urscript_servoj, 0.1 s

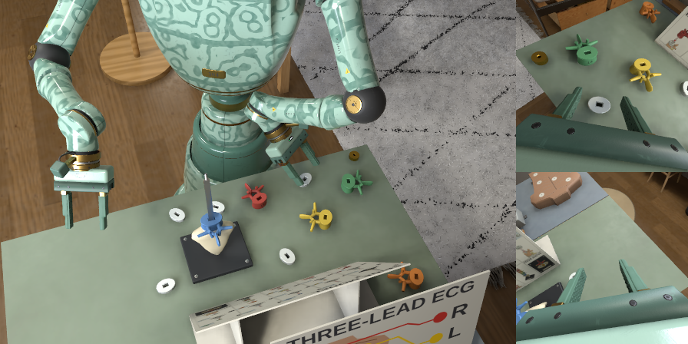R joints 43 28 -45 96 48 -84 -119, 595 -171 216, 64 9 -77, 15 -99 0, 61. L joints 56 28 -126 113 81 -137 50, 242 259 44, 28 62 -73, 92 -40 1, 70. Torso joints 396. Base. Camera 1144 300 1218, -59 -11 -80, -19 98 0
servoj([0.7496, 0.4909, -0.7893, 1.6689, 0.8292, -1.4729, -2.0845]) # right
rq_move(114) # right
servoj([0.9769, 0.4856, -2.2020, 1.9651, 1.4120, -2.3919, 0.8793]) # left
rq_move(93) # left
set_torso([0.396])
set_base([0.000, 0.000, 0.0000])

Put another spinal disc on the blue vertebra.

servoj([0.9726, 0.4863, -2.2010, 1.9569, 1.3976, -2.3778, 0.8655]) # left
set_base([0.000, 0.000, 0.0001])
